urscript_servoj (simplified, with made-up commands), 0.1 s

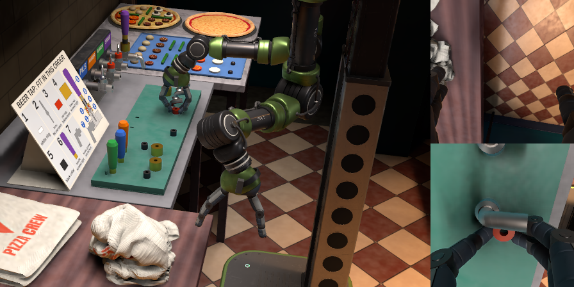R joints 0 -11 99 8 -49 167, 455 -208 19, 0 0 -100, -98 -18 0, 19, tips 0 -19 146, 12 18 147, -12 18 147. L joints 60 -12 115 -36 -110 -66, 183 516 102, 10 17 -98, -100 -1 -10, 126, tips 0 75 145, 12 -74 147, -12 -74 147. Torso joints 749. Base. Camera 107 1697 994, 9 -86 -50, -99 -14 6
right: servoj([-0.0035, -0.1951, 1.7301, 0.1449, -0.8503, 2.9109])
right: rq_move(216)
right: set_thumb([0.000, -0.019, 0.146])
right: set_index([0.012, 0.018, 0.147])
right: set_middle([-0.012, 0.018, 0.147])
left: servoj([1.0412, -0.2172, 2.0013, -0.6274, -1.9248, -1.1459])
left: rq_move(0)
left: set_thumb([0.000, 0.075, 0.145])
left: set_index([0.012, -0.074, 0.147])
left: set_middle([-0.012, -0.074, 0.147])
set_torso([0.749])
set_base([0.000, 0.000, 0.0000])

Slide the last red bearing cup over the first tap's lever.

right: rq_move(248)
right: set_thumb([0.000, -0.015, 0.146])
right: set_index([0.012, 0.015, 0.147])
right: set_middle([-0.012, 0.016, 0.146])
set_base([0.000, 0.000, -0.0001])
